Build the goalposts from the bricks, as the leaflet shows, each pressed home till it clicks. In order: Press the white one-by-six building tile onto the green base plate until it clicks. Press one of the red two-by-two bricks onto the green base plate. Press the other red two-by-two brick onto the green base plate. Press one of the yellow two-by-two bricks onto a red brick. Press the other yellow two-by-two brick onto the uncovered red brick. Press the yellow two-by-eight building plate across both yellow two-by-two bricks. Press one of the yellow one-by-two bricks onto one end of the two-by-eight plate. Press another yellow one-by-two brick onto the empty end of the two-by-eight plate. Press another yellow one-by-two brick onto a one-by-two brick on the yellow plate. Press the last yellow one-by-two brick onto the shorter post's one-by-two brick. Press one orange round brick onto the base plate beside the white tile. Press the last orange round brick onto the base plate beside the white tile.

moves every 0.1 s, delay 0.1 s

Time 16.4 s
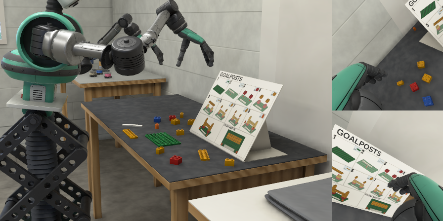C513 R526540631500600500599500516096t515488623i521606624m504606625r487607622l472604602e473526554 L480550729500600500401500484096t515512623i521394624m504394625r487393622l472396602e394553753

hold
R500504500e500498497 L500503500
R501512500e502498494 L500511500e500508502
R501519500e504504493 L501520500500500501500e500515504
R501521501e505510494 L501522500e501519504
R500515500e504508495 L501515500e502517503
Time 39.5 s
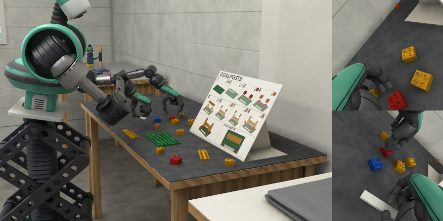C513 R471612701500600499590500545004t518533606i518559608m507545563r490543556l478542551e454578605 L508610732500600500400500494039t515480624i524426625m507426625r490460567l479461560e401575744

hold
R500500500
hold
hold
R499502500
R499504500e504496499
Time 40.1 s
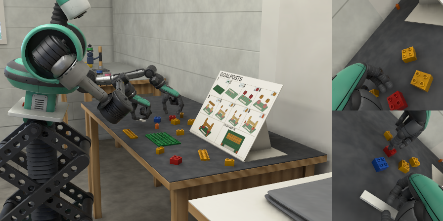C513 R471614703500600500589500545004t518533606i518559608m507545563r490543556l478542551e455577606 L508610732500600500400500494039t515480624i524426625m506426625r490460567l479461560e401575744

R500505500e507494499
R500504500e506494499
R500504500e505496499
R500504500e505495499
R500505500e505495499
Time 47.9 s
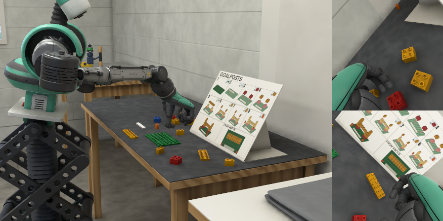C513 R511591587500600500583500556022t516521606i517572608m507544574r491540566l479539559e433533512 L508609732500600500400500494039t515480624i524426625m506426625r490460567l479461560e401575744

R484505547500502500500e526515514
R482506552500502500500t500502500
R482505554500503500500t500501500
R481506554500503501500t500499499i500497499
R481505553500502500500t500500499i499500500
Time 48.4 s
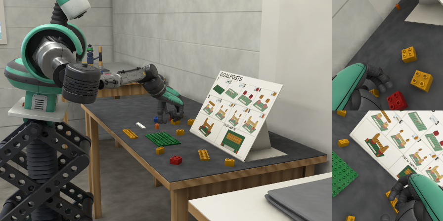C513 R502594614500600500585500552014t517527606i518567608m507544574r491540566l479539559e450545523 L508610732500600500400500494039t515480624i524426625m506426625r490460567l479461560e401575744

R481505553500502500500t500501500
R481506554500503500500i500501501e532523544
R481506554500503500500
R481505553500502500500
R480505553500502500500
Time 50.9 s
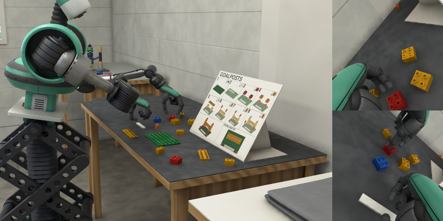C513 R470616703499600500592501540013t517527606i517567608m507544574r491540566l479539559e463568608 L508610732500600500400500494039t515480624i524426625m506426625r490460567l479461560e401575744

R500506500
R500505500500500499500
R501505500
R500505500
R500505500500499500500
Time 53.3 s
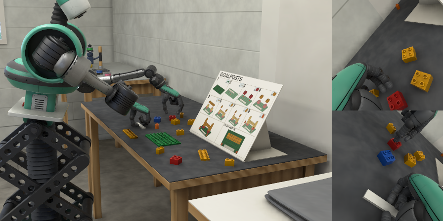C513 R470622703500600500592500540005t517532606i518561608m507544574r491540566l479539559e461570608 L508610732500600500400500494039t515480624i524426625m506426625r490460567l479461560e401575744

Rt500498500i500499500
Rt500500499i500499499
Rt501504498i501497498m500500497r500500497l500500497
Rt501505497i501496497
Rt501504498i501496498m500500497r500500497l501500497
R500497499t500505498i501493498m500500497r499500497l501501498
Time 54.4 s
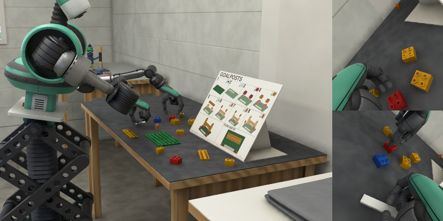C513 R470617701500600500591500540004t518533607i518559608m507544566r490540559l479540553e462569607 L508610732500600500400500494039t515480624i524426625m506426625r490460567l479461560e401575744

R513480457m500500497l500501498e517495459
R515485451e515494453
R515489449m500501498r500501499e511495450
R515491448e507494448
R515494448e503493447
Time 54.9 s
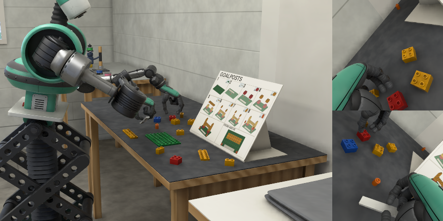C513 R478608675500600500592500540004t518533607i518559608m507545562r490542557l478541551e470566580 L508610732500600500400500494039t515480624i524426625m506426625r490460567l479461560e401575744

R516495448r499501499l500501500e499491447
R515498449e494491448
R514502451499501500500e490490450
R511510462
R507516476
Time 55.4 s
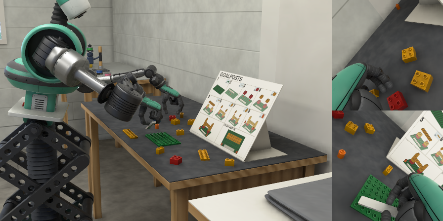C513 R485607651500600500592500539004t518533607i518559608m507545562r489543556l478542551e468562557 L508609732500600500400500494039t515480624i524426625m506426625r490460567l479461560e401575744

R503514489
R501506496
hold
R499500500
hold
R500499501
R500498502500499500500
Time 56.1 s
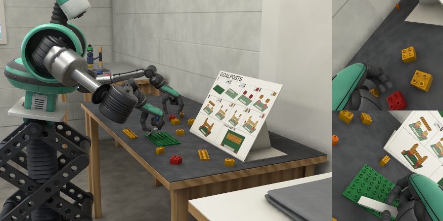C513 R486612647500600500592500539004t518533607i518559608m507545562r489543556l478542551e465562551 L508610732500600500400500494039t515480624i524426625m506426625r490460567l479461560e401575744

R501498503
R501500502500499500500
R500502501
R500504499
R501505498
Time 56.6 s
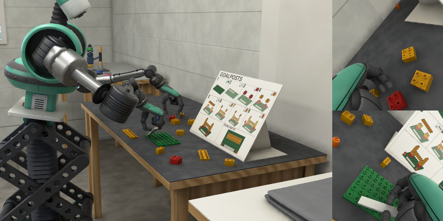C513 R487612648500600500592500540004t518533607i518559608m507545562r489543556l478542551e465562552 L508610732500600500400500494039t515480624i524426625m506426625r490460567l479461560e401575744

R501505497
R501505497
R501505497
R501505498
R501505498
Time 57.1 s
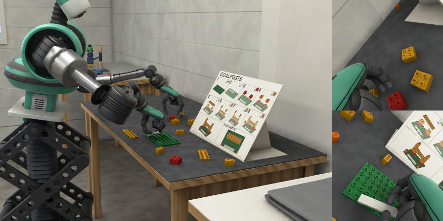C513 R487615646500600500592500540004t518533607i518559608m507545562r489543556l478542551e464563550 L508610732500600500400500494039t515480624i524426625m506426625r490460567l479461560e401575744

R501505498
R500505499
R500504499
R500504499
R500505499
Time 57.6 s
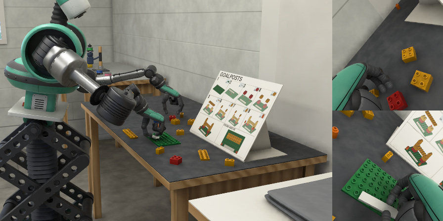C513 R487617646500600500592500540004t518533607i518559608m507545562r489543556l478542551e463563550 L508610732500600500400500494039t515480624i524426625m506426625r490460567l479461560e401575744

R500505499
R500504500
R500504500
R500500500
hold
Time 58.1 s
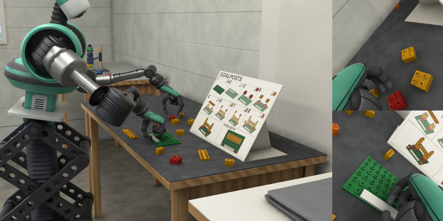C513 R488619645500600500592500540004t518533607i518559608m507545562r489543556l478542551e463564550 L508609732500600500400500494039t515480624i524426625m507426625r490460567l479461560e401575744

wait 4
Rt500504498i501495497
Rt500502499i500498499
Rt500499500i500501500
hold
Rt500497501i500502500
Rt500497500i499504500m500500502r500499501l500499501
Rt500499500m500499506r501497503l500500503
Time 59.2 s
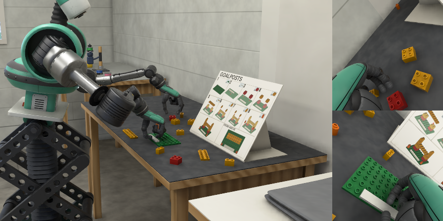C513 R488619645500600500592500540007t518531607i518561608m507545562r489543556l478542551e463564550 L508610732500600500400500494039t515480624i524426625m506426625r490460567l479461560e401575744

Rm500498507r500498506l500499504
R500499500m500499507l501498506
R500497500m500500506r500500503l501498503
R500494500r500500502l500500502
R500492500r500500502l500500502
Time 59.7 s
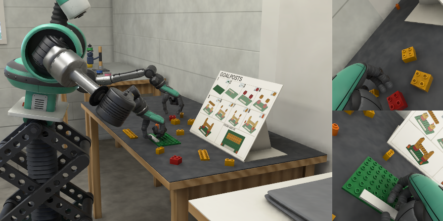C513 R488619645500600500592500540008t518530607i518564608m507543572r490540562l478540557e463564550 L508610732500600500400500494039t515480624i524426625m506426625r490460567l479461560e401575744

R500492500r500500502
Rr500500502
Rr500500502
Rl501499501
hold
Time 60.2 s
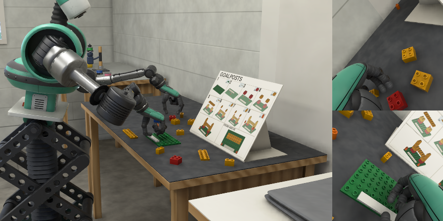C513 R488616645500600500592500540008t518530607i518564608m507543574r490540566l479539560e463563549 L508610732500600500400500494039t515480624i524426625m506426625r490460567l479461560e401575744

Rt499502500i500497500
Rt500505500i501495500
Ri501495500
Ri501495500
Ri501495500
Rt499502500i500495500
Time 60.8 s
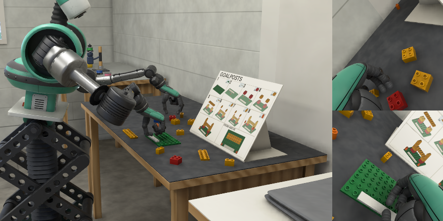C513 R488616645500600500592500540000t518535607i519557608m507543574r490540566l479539560e463563549 L508610732500600500400500494039t515480624i524426625m506426625r490460567l479461560e401575744

Ri500495499
Rt500503499
R499499500t500503500
R498499501t500504500
R496500502500500499500t500504500i500499500
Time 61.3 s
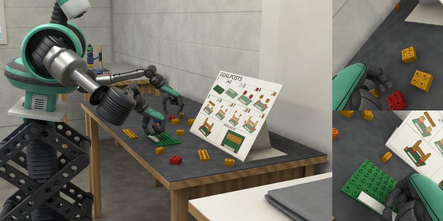C513 R487616646500600500592500540000t517539607i519552608m507543574r490540566l479539560e463563550 L508610732500600500400500494039t515480624i524426625m506426625r490460567l479461560e401575744

R495500503t500501499
R496501503t501502498i501497499m499500499r500500499l500500498
R499503501m500500497r500500497
R500505500m500500497l501500497
R500505500m500500497r500500497
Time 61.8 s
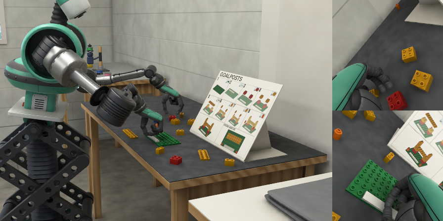C513 R486617647501600500592500540000t518540606i520551608m506544572r490540564l479539558e463564551 L508610732500600500400500494039t515480624i524426625m506426625r490460567l479461560e401575744

R500505500m500500498r500501498l500501498
R500505500m500500498r500501498
R500506500i500498499l500501499
R499507499i500498499r500501499
R499509499t500505498i500496498m500500499r500501499l500500499
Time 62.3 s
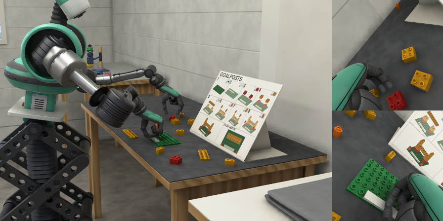C513 R486619647501600500592499540000t517540605i520551607m506544569r490541561l479540556e463565551 L508609732500600500400500494039t515480624i524426625m506426625r490460567l479461560e401575744

R499511499t501506498i501495498m500500497r500501497l500501498
R499511499t501506498
R499513499m500500497r500501497l501501498
R499514499m500501498l500501498
R501500501500500500500m500501498r500501498
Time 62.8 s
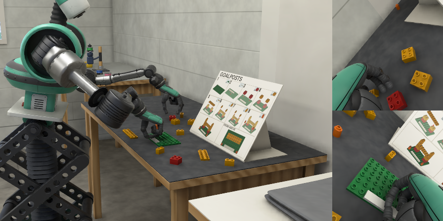C513 R486620647502600501592498540000t518540604i521550605m506544565r490542558l479541553e462566550 L508609731500600500400500494039t515480624i524426625m506426625r490460567l479461560e401575744

Rm500501498l500500498
R501501501
hold
hold
L500500500
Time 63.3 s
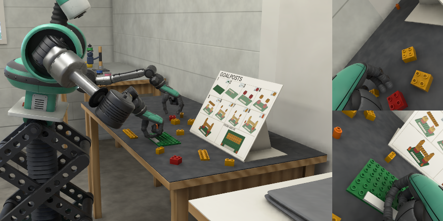C513 R487619647502600501592498540000t517540606i521550607m506545563r490543556l478541551e462566551 L508609732500600500400500494039t515480624i524426625m506426625r490460567l479461560e401575744

Rr499500499
R500495499
R500486499
R500484500t501506497i499495497
hold
hold
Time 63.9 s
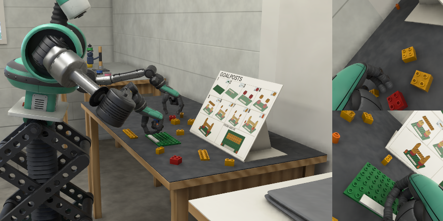C513 R487615647502600501592498540000t517540606i519550607m506545563r489543556l478541550e463565550 L508610732500600500400500494039t515480624i524426625m506426625r490460567l479461560e401575744

hold
L500502501
L499505501
Rt501504498i501496498m500501499r500501499l500501500 L499510501
Rt501501499i501499499m500500501r500500501l500500501 L500513501
Rm500499503r500499502l501499502 L500512500
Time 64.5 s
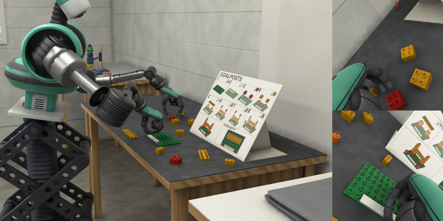C513 R487615647502600501592498540000t517540606i519550607m507545562r489543556l478542550e463565550 L508612732500600500400500494039t515480624i524426625m506426625r490460567l479461560e400575744

Ri500499499m500499504r500499503l501499503 L499508500
Rm500499503r500499503l501499503
Rm500500502
Rm500500502
Rr500500501
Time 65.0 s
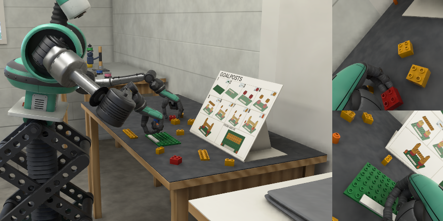C513 R487615647502600501592498540000t517540606i519551607m507544567r490542560l478540554e463565550 L508615732500600500400500494039t515480624i524426625m506426625r490460567l479461560e400576743

R500498500t500501499i500499499 Lt500498500i500502500m500502500
R500487500t500496501i500505501m500500502r500500502l500500502 Lt500495500i500504500m500505500
R501475497500499500500t499488501i498516501r500498503l500499504 Li500504500
R506470484500495500500t499482501i497520501m500501504r500499504e501479480 L500500500t500496500i500504500m500505500
R511472468499491500500i497517500m500500505r500499503l501499503 Lt500497500i500504500m500505500
R515479456499488500500t500491501r500500502 L500500499t500502500i500504500m499500500
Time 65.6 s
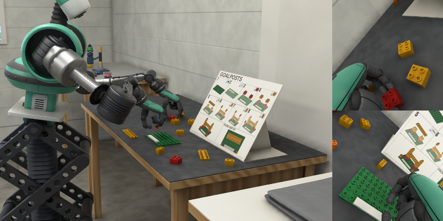C513 R488605643502600501590498544016t517525607i517569608m507544571r490540564l478539558e463557542 L508615732500600500400500494030t515476624i524431625m507432625r490460567l479461560e400576743

R516487451500486501500t500496499r500500502 L500498498t500495499i499502500m500502499r500500499
R517492449500485501500 L500488497500501501500t501482495i499506498m500507497r500500497l500500498
R517494449499485501500t500500499i500499499 L499477492500504500500t503471491i498511496m500512495l500500497
R517495448499485501500 L496474478500511500500t503472491i498513496m499513495r500500497
R517496448500485500500 L493478463500519500500t503473491i498514496m499515495r500500497l501500497
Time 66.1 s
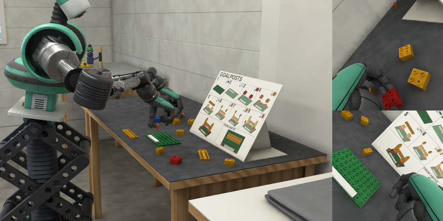C513 R497600617500600500575500566024t516520606i516574607m507544574r490540566l479539559e446541520 L508609729500600500400500499026t515474624i523432625m507433625r490460564l479461557e401575745

R516497448500485500500 L492484452500524500500i499514496r500500497
R516499449500485501500 L491491448500527500500r500500497l501499498
R516503451500485501500 L491495447499528501500t503472490r500500497l500500498
R515508456500486500500 L491498447499527501500
R510515468499490500500 L491498446499527500500m499514494r500499497l500500498
